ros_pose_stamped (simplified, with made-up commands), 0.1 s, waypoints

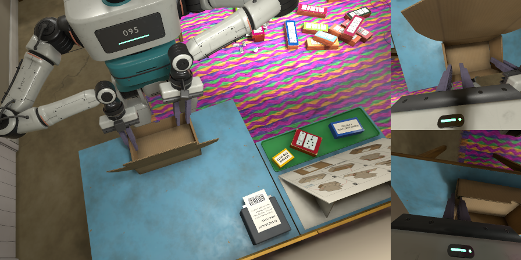R 354 -144 35, 38 -2 -93, 0 100 -2, 9. L 368 69 142, 19 -17 -97, -1 -99 17, 24. Base. Camera 811 48 917, -45 6 -89, 30 95 -9
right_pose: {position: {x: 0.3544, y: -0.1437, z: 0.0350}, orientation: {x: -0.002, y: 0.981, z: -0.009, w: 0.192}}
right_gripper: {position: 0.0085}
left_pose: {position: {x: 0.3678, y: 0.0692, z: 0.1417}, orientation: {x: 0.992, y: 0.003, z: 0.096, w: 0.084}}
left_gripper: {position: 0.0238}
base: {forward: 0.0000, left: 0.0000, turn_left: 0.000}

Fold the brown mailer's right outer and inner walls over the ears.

right_pose: {position: {x: 0.3548, y: -0.1447, z: 0.0338}, orientation: {x: -0.001, y: 0.981, z: 0.000, w: 0.193}}
right_gripper: {position: 0.0067}
left_pose: {position: {x: 0.3830, y: -0.0025, z: 0.1399}, orientation: {x: 0.970, y: -0.005, z: 0.076, w: 0.230}}
base: {forward: -0.0003, left: 0.0000, turn_left: 0.000}
